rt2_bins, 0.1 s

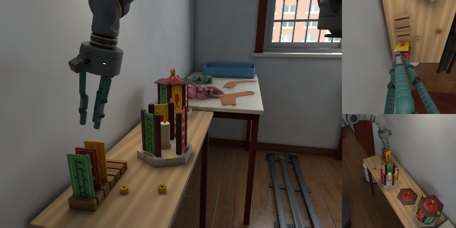R 784 22 979, 25 3 -97, -77 -59 -22, 30. Base. Camera 397 611 1214, 26 -91 -31, -96 -27 -1

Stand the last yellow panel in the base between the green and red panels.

0 128 129 124 128 127 125 196 128 128 128
